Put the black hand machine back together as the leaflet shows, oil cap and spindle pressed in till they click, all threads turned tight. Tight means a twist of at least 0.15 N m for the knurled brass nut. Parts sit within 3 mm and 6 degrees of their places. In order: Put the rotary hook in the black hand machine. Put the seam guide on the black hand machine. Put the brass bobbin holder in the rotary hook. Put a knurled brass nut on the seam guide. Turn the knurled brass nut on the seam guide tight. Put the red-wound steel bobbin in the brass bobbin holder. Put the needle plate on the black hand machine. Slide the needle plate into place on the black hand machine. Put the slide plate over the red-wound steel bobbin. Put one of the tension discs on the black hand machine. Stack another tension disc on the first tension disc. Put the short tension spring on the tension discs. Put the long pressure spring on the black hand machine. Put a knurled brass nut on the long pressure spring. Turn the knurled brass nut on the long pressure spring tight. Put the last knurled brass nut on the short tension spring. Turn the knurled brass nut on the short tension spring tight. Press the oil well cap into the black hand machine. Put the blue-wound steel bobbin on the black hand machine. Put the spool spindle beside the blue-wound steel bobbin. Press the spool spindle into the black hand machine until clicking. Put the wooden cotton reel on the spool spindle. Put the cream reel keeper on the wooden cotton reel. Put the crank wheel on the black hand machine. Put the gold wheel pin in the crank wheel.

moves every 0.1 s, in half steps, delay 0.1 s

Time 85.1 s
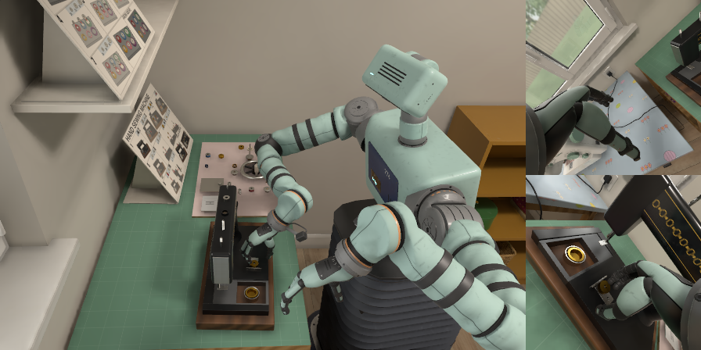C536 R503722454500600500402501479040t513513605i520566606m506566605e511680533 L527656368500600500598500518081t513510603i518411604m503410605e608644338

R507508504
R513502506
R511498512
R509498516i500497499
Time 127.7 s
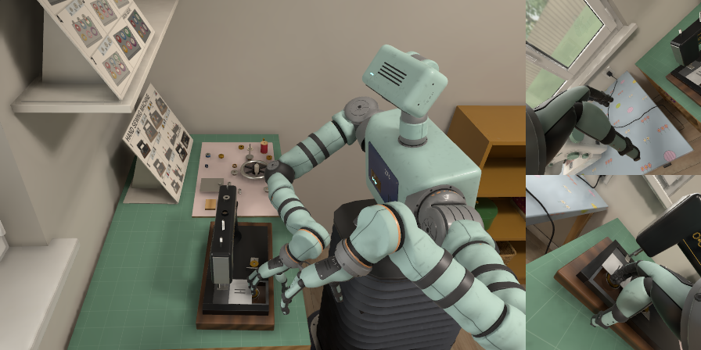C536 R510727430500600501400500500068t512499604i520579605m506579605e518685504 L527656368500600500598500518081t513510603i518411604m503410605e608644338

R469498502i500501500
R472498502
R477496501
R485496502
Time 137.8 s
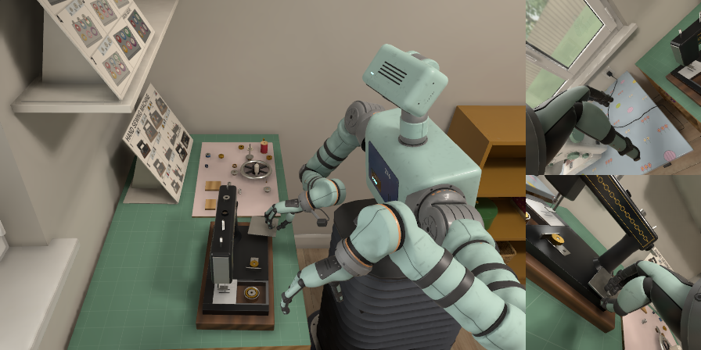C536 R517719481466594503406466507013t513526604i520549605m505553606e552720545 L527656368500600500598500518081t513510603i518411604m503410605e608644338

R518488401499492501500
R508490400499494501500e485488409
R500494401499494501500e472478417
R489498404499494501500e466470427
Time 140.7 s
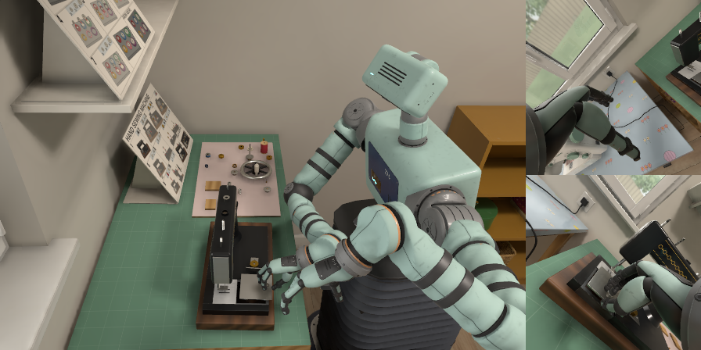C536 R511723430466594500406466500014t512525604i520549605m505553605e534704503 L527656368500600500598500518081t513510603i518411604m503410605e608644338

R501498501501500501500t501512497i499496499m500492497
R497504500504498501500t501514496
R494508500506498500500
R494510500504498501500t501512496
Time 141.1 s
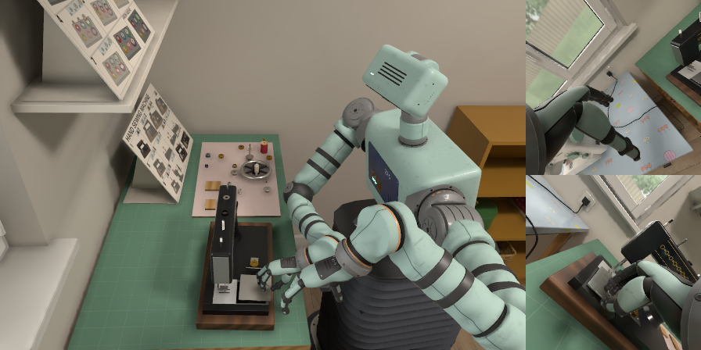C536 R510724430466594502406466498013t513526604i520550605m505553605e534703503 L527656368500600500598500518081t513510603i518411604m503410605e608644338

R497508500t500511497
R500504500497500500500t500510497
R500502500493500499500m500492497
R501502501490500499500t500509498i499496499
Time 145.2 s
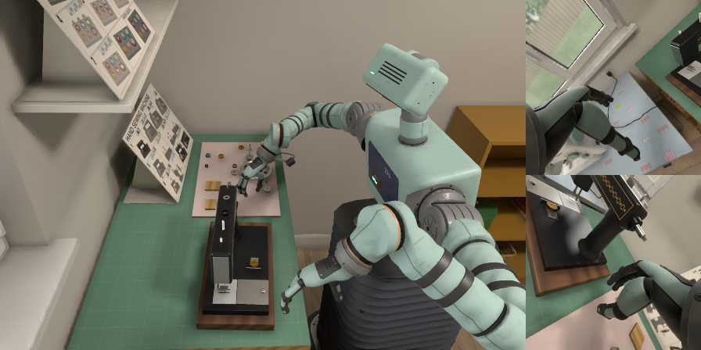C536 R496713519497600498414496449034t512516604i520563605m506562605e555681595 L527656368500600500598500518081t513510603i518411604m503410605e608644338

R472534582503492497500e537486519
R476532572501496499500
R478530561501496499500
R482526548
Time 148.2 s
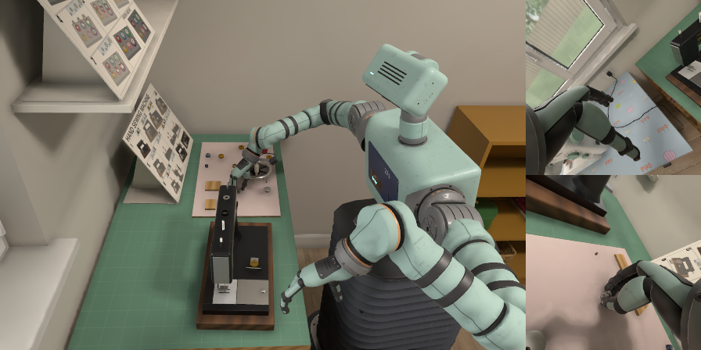C536 R486734547500600500418500443008t513528604i520550605m506549605e567682599 L527656368500600500598500518081t513510603i518411604m503410605e608644338

Rt500504499i500499499m499498499
Rt501508498i499497499m499497498
R501496499t500504499i499498500m500498499
R501486499
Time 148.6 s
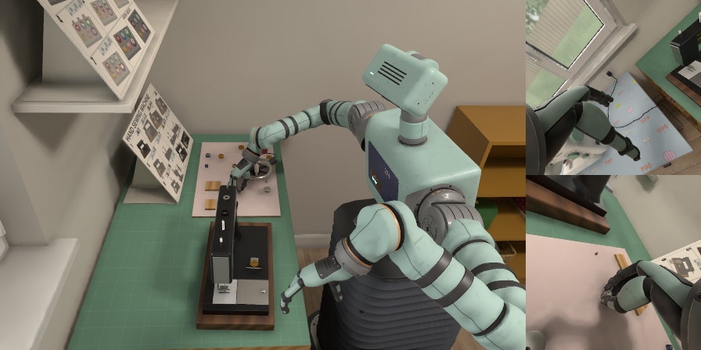C536 R486734547500600500418500443005t513530604i520549605m505548604e567682599 L527656368500600500598500518081t513510603i518411604m503410605e608644338

R503474500t500503499i500497499m500498500
R504464498t500505499
R504454493e495482506
R507438483t500506498m500497498
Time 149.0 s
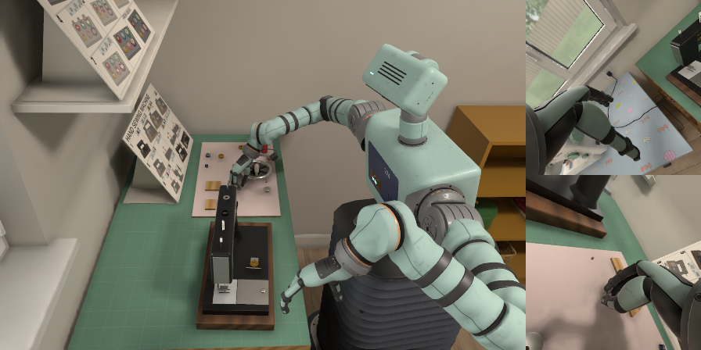C536 R487729546500600500418500443005t513530604i520548605m505548605e566679600 L527656368500600500598500518081t513510603i518411604m503410605e608644338

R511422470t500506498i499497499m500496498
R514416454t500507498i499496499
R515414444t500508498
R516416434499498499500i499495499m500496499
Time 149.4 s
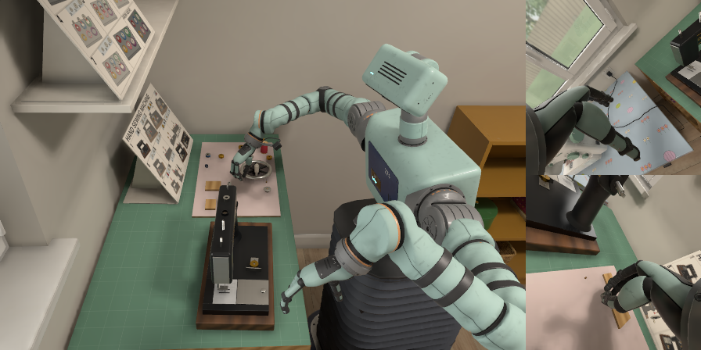C536 R489712538500600501418500443005t513531604i520548605m505547604e562670602 L527656368500600500598500518081t513510603i518411604m503410605e608644338

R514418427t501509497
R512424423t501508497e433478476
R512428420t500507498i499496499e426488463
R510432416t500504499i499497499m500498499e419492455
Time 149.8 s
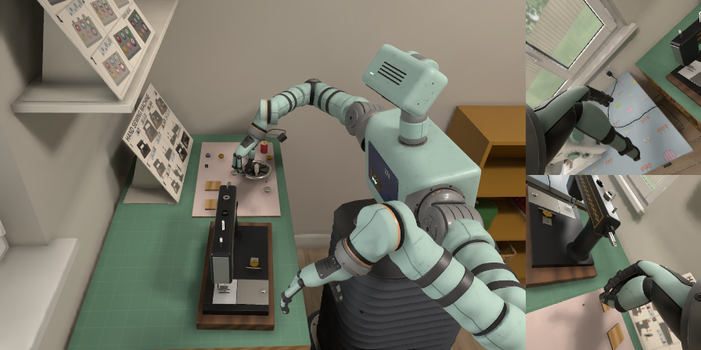C536 R491695522500600500418500442000t513533603i520547605m505545604e550662599 L527656368500600500598500518081t513510603i518411604m503410605e608644338

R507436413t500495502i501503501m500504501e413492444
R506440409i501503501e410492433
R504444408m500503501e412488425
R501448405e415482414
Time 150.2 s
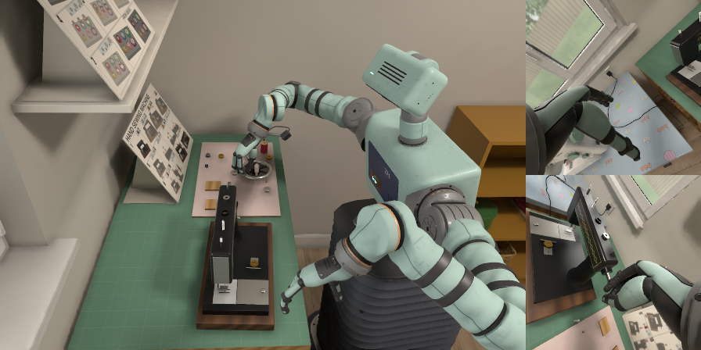C536 R492682502500600500418501442003t513532604i520548605m505548605e531660587 L527656368500600500598500518081t513510603i518411604m503410605e608644338

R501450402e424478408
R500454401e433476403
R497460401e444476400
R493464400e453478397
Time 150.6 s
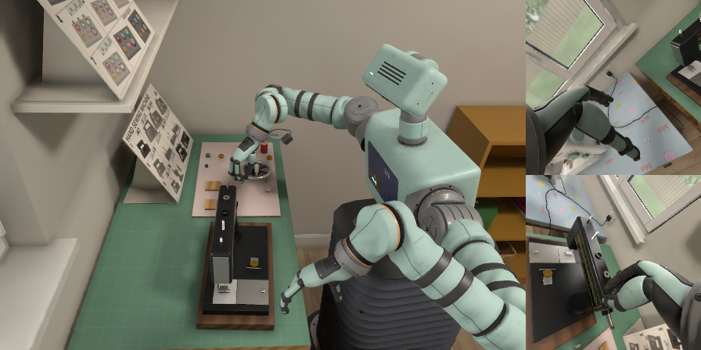C536 R492673480501600501419501442005t513531604i520548605m505548605e514654567 L527656368500600500598500518081t513510603i518411604m503410605e608644338

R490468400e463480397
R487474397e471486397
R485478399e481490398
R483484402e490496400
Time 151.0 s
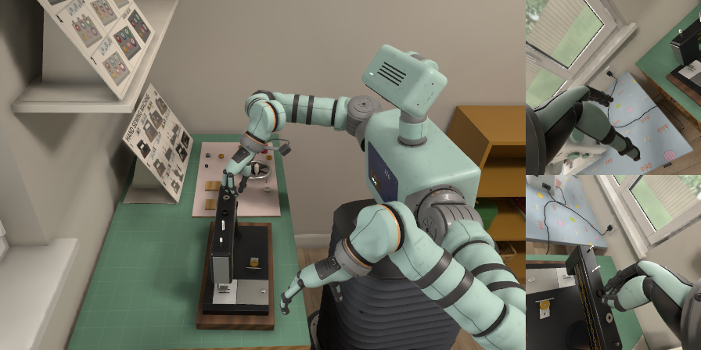C536 R489667458501600501419501442005t513531604i520548605m505548605e505648544 L527656368500600500598500518081t513510603i518411604m503410605e608644338

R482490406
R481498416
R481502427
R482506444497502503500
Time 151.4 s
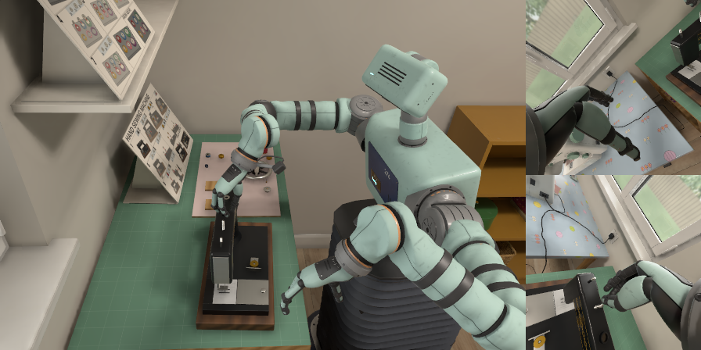C536 R484666437501600501419502442005t513531604i520548605m505548605e504646523 L527656368500600500598500518081t513510603i518411604m503410605e608644338

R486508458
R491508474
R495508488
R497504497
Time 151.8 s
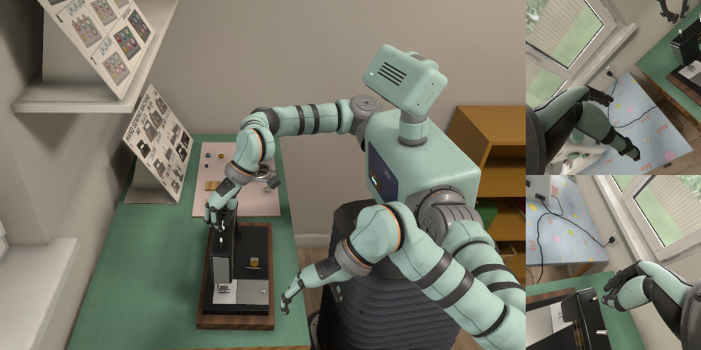C536 R482668428500600501418501443005t513531604i520548605m505548605e505647513 L527656368500600500598500518081t513510603i518411604m503410605e608644338

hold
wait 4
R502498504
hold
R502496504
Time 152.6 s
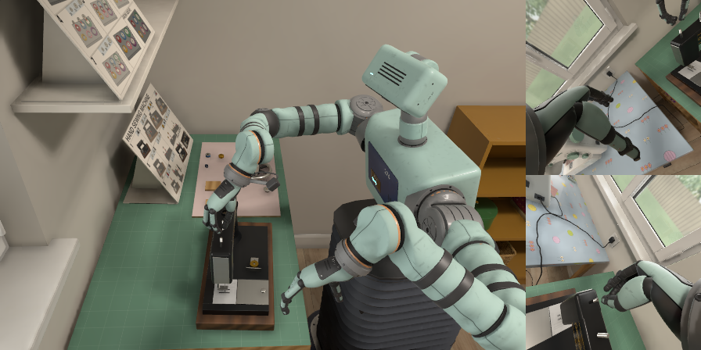C536 R481669428500600500418500443005t513531604i520548605m505548605e506648513 L527656368500600500598500518081t513510603i518411604m503410605e608644338

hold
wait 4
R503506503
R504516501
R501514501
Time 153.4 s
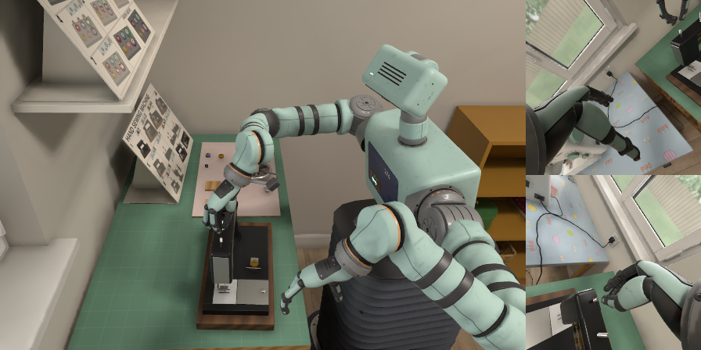C536 R481669428500600500418500443005t513531604i520548605m505548605e505648513 L527656368500600500598500518081t513510603i518411604m503410605e608644338

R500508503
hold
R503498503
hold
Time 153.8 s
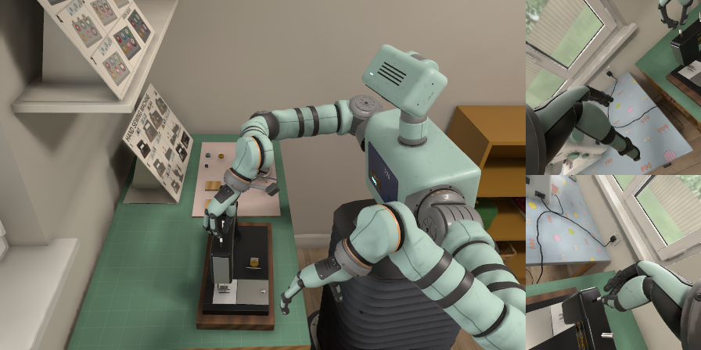C536 R481672428500600500418500443005t513531604i520548605m505548605e505650513 L527656368500600500598500518081t513510603i518411604m503410605e608644338

hold
R500500503
R500502503
R503502503
R503502503
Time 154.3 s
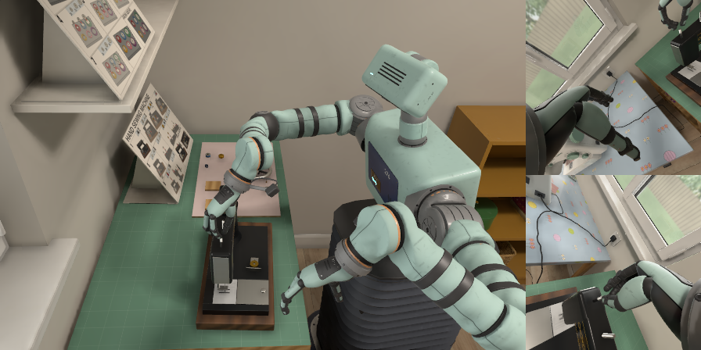C536 R481673428500600500418500443005t513531604i520548605m505548605e506650513 L527656368500600500598500518081t513510603i518411604m503410605e608644338

hold
hold
hold
R503504503
R503512503
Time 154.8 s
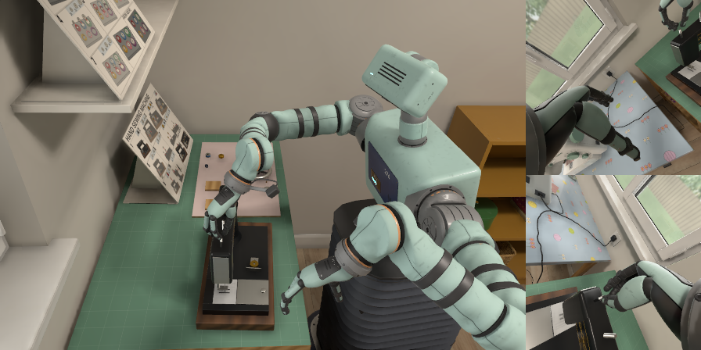C536 R481673428500600500418500443005t513531604i520548605m505548605e505651513 L527656368500600500598500518081t513510603i518411604m503410605e608644338

R502516504
R502516504
R501516501
R501514501
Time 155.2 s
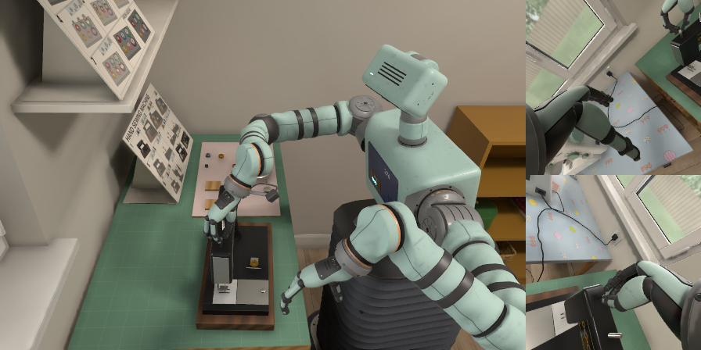C536 R481677428500600500418500443005t513531604i520548605m505548605e505653514 L527656368500600500598500518081t513510603i518411604m503410605e608644338

R503508503
R503504503
hold
hold
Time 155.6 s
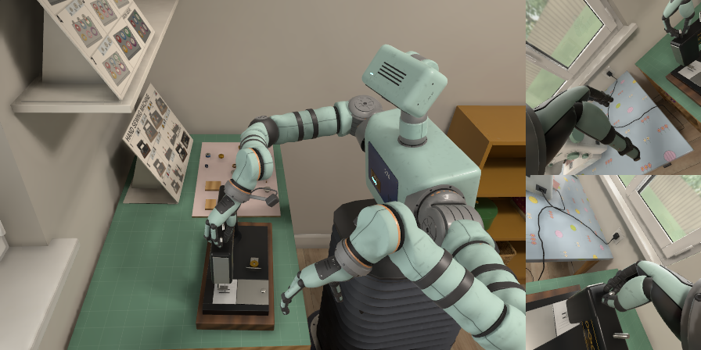C536 R481680428500600500418500443005t513531604i520548605m505548605e506655514 L527656368500600500598500518081t513510603i518411604m503410605e608644338

hold
Rt500494500i500506500m500506500
Rt500489500i500511500m500511500
Rt500484500i500515500m500516500
R500494503t500482500i500518500m500518500
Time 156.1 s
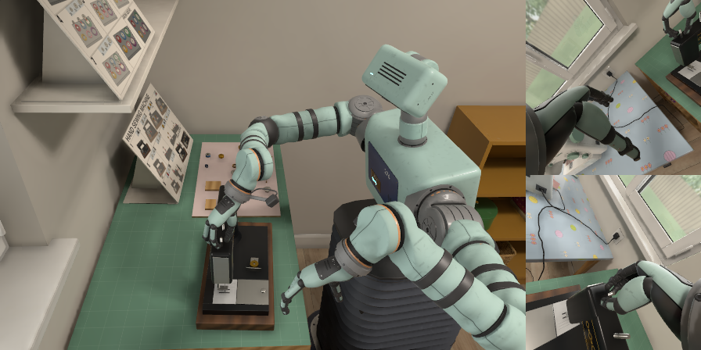C536 R481680428500600500418500443019t513524604i520555605m505555605e506655514 L527656368500600500598500518081t513510603i518411604m503410605e608644338

R500482503
R503468503m500507500
R506462505
R508462509
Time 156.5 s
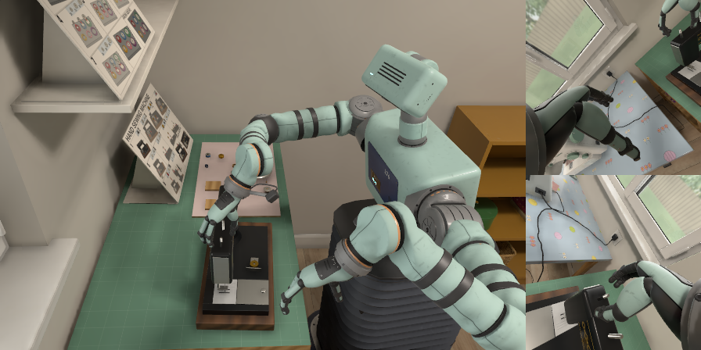C536 R481676428500600500418500443048t513509605i520570605m505570605e506653514 L527656368500600500598500518081t513510603i518411604m503410605e608644338

R519462527500498500500
R533466548
R542476570499496499500
R549486586499494499500e493504577
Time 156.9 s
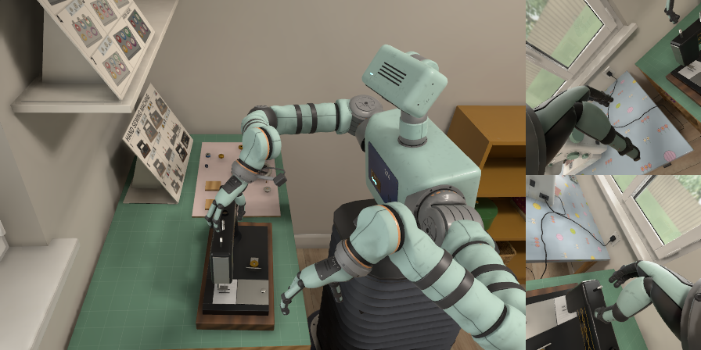C536 R486669435499600500419499442050t513508604i520570605m505570605e504649519 L527656368500600500598500518081t513510603i518411604m503410605e608644338

R547498595501492499500e498510587
R541508598503490497500e505512590
R536516598503490497500e511520596
R530522599501488499500
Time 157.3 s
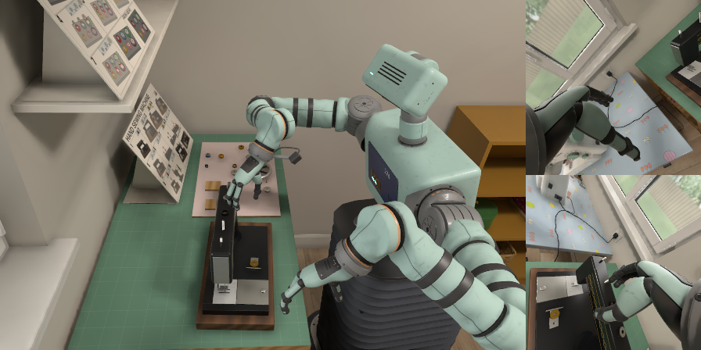C536 R496669455499600499423499437050t513508604i520571605m505570605e504650538 L527656368500600500598500518081t513510603i518411604m503410605e608644338

R524528599501488499500
R520532601501490499500
R519536599501492499500e550538600
R516538597501494499500e560540596
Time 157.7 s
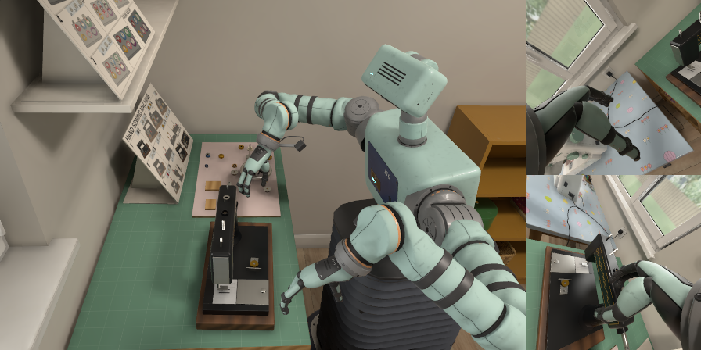C536 R501676476499600499428499431050t513508604i520571605m505570605e511656561 L527656368500600500598500518081t513510603i518411604m503410605e608645338

R511544596501496499500e571534595
R509546596e582526591
R509550596e592520587
R508550593503504500500e595512579
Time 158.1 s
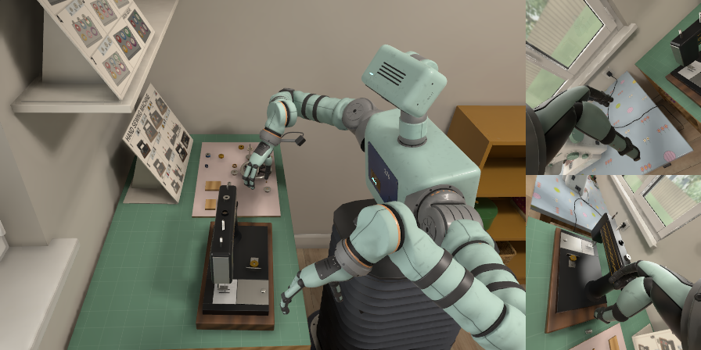C536 R503686497500600499430499429050t513508604i520571605m505570605e527664582 L527656368500600500598500518081t513510603i518411604m503410605e608645338

R508552590503508500500e598506568
R508554587501508499500e601500560
R508556587501510499500e601502549
R509558586503512500500e597510538
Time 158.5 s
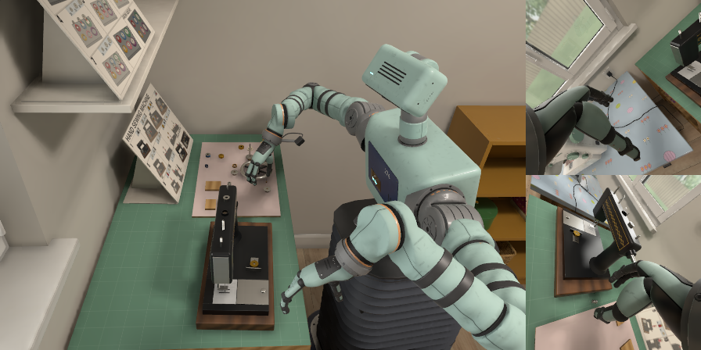C536 R504698517500600499426499432050t513508604i520571605m505570605e549665598 L527656368500600500598500518081t513510603i518411604m503410605e608644338

R511560584503512500500e595524525
R512562583501510499500
R515562580501510499500
R517562574501510501500
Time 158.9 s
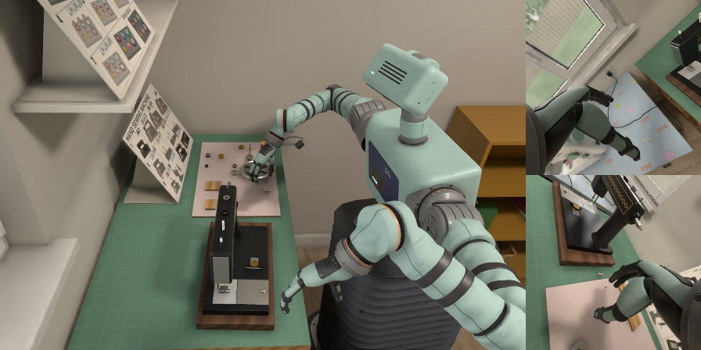C536 R507712535500600499421500438050t513508604i520571605m505570605e571670604 L527656368500600500598500518081t513510603i518411604m503410605e608644338

R518556561501508501500
R517550550
R515542537501502499500e539524492
R513534528
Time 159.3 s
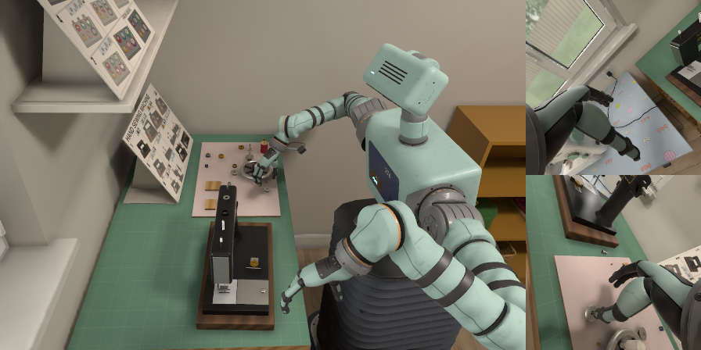C536 R510724547500600499419500442050t513508604i520571605m505570605e587676604 L527656368500600500598500518081t513510603i518411604m503410605e608644338

R508524518
R505516510
R504506504
hold
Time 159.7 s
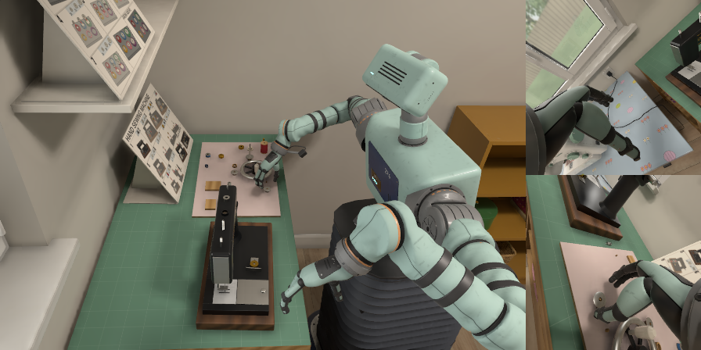C536 R511729551500600500418500442050t513508604i520571605m505570605e592679602 L527656368500600500598500518081t513510603i518411604m503410605e608644338

hold
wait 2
R500498500
R500498497
hold
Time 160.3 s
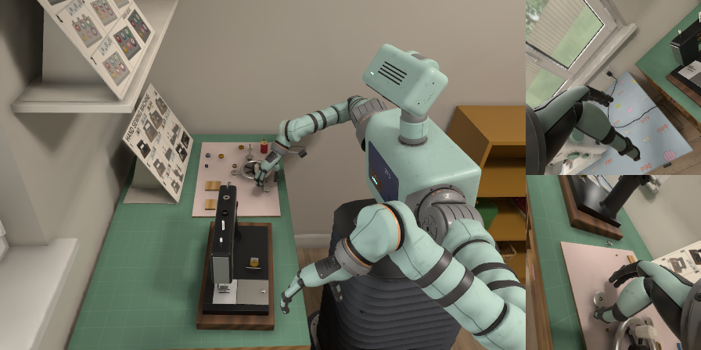C536 R511729551500600500418500442050t513508604i520571605m505570605e592679602 L527656368500600500598500518081t513510603i518411604m503410605e608644338

hold
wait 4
R502510504t500506500i500495500m500495500
R500522506
R502522504i500495500m500495500
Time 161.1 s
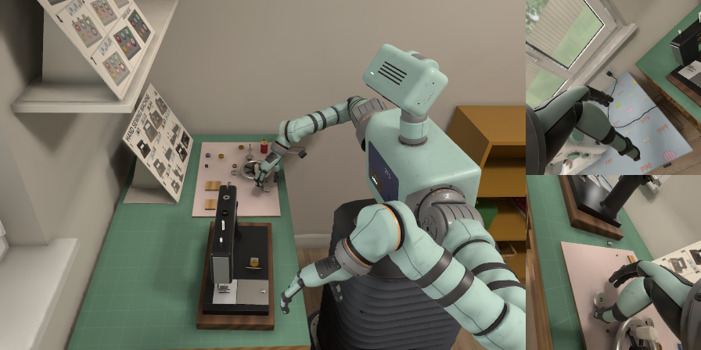C536 R511730551501600500418500442048t513509604i520570605m505570605e592680602 L527656368500600500598500518081t513510603i518411604m503410605e608644338

R503520503t500504500i500495500m500495500
R501514501t500504500i500495500m500495500
R500508500t500502500i500499500m500499500
Rt500507499i500497499m500497499
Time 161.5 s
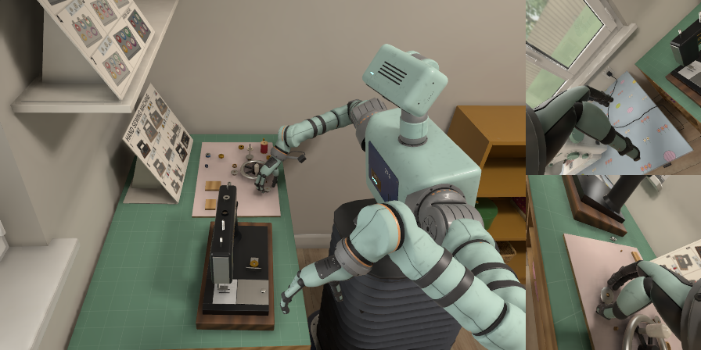C536 R511735551500600500418500442035t513515605i520563605m505563605e593682601 L527656368500600500598500518081t513510603i518411604m503410605e608644338

Rt499500500i500499500m500499500
R503498500t500504500i500497500m500497500
Rt500499500i500500501m500500501
Rt500502500i500498500m500498500
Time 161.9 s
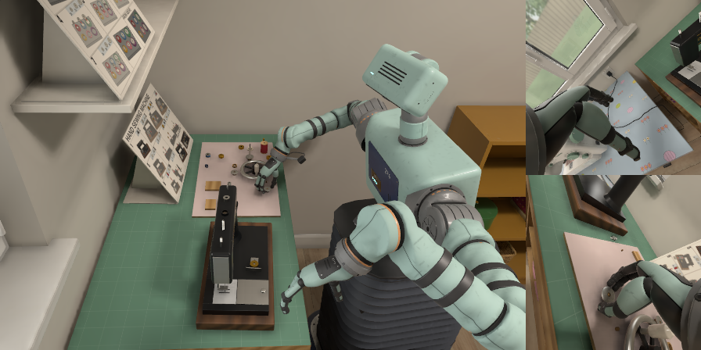C536 R511736551500600500418500442030t513518604i520561605m505561605e593683601 L527656368500600500598500518081t513510603i518411604m503410605e608644338

Rt500504500i500495500m500495500
hold
Rt500504500i500495500m500495500
Rt500501500i500499500m500499500
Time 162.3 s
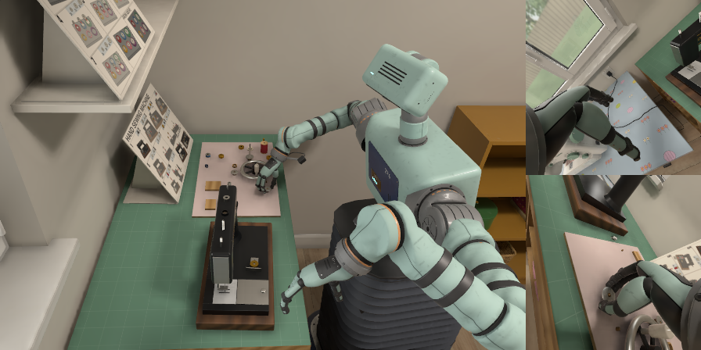C536 R511736551500600500418500442023t513521605i520556605m505557605e593683601 L527656368500600500598500518081t513510603i518411604m503410605e608644338

Rt500502499
Rm500500499
Rt500504499i500498499m500498499
hold
hold
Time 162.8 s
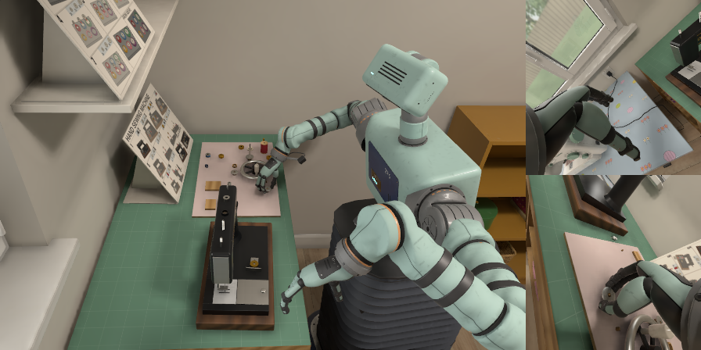C536 R511736551500600500418500442022t513522604i520556605m505557605e593683601 L527656368500600500598500518081t513510603i518411604m503410605e608644338

R500486500
R501472499
R501460490
R499450480
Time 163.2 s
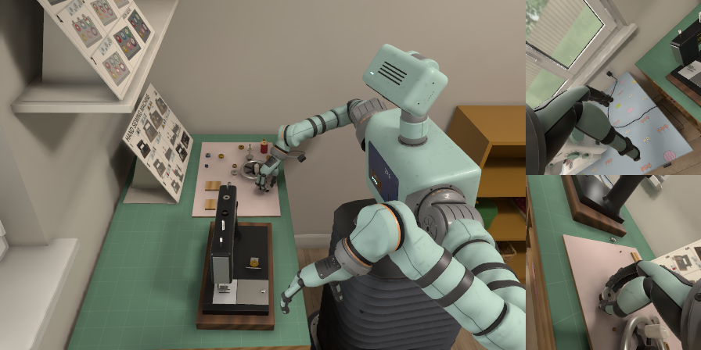C536 R511733551500600500418500442022t513522604i520555605m505557605e592681602 L527656368500600500598500518081t513510603i518411604m503410605e608644338

R495438461500498500500e465482509
R492428442500494500500
R492426431500490500500
R491428425500488500500
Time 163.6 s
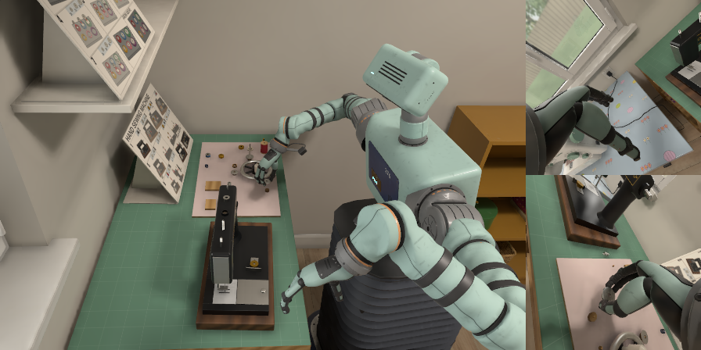C536 R510720543500600500420500441022t513522604i520555605m505557605e584676604 L527656368500600500598500518081t513510603i518411604m503410605e608644338

R491432420497488500500
R491434417497488500500e400470483
R488434417500488500500e395476477
R486436416499488501500e393484464
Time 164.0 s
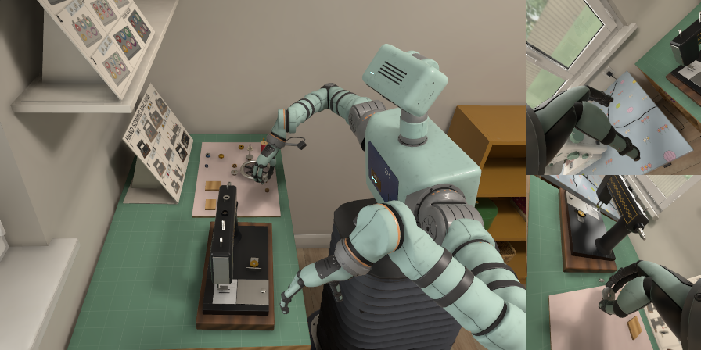C536 R507706525500600500425501434022t513522604i520555605m505557605e564667603 L527656368500600500598500518081t513510603i518411604m503410605e608644338

R486438416497492500500e395494453
R486440413497494500500e393502437
R485440409e392500426
R483444410e399494415
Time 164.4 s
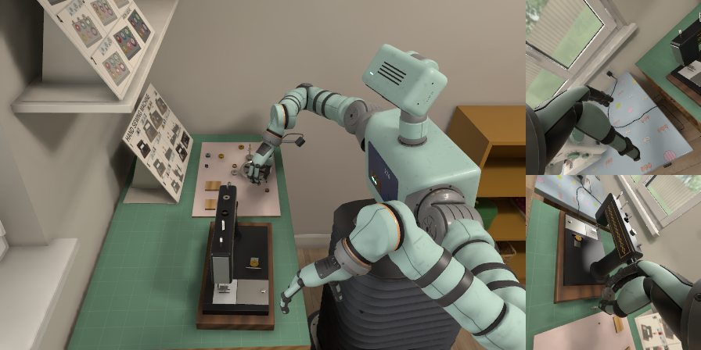C536 R504693507500600501429500429022t513522604i520555605m505557605e540665593 L527656368500600500598500518081t513510603i518411604m503410605e608644338

R483446410499502499500e408486411
R480448411497506500500e418478406
R478448411499508501500e426472402
R476452409499510501500e437468399
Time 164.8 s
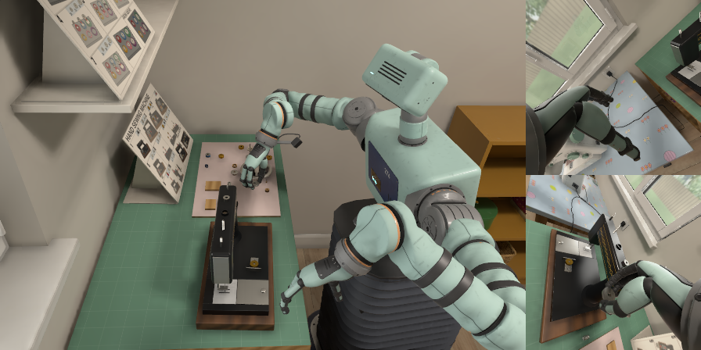C536 R499682487501600500428501431022t513522604i520555605m505557605e519661574 L527656368500600500598500518081t513510603i518411604m503410605e608644338

R473456407499512501500e449468398
R470458410499512501500e460470400
R468464413499512501500e470476404
R467470417496510502500
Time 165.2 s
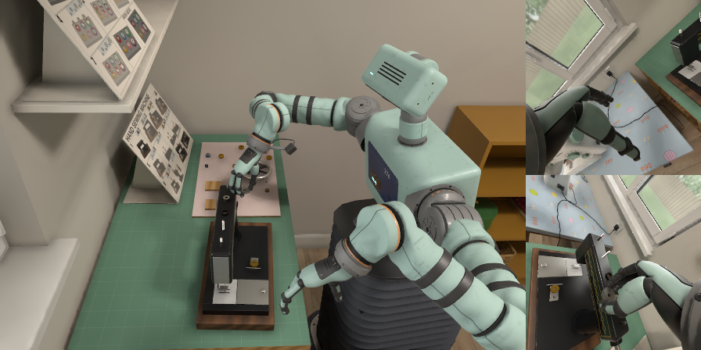C536 R493673467501600501422501437022t513522604i520555605m505557605e507653551 L527656368500600500598500518081t513510603i518411604m503410605e608644338

R467476425496508502500
R469484438
R474492451499502501500
R479498463499502501500
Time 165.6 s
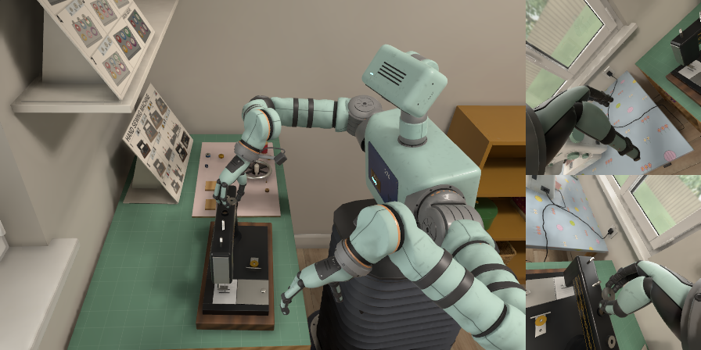C536 R485668450501600501419501442022t513522604i520555605m505557605e504649534 L527656368500600500598500518081t513510603i518411604m503410605e608644338

R484504475
R489506488
R497504497
hold
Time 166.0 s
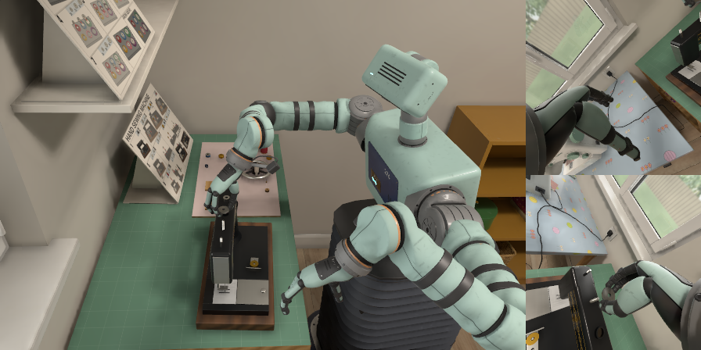C536 R481669443501600501418501442022t513522604i520555605m505557605e504649527 L527656368500600500598500518081t513510603i518411604m503410605e608644338

hold
hold
R500496503
hold
hold
